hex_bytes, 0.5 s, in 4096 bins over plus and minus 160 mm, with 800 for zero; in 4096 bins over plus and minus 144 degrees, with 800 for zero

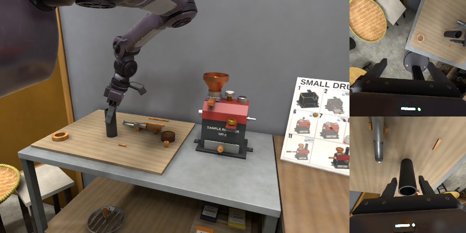R -247 345 882, -34 94 -2, 4 0 -100, 58. L -529 87 809, 0 100 0, 100 0 -6, 110. Base. Camera 439, 1 36 93, 100 -2 0

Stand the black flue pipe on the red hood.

80C7FA8048038007FED61800800800800800800000800800800
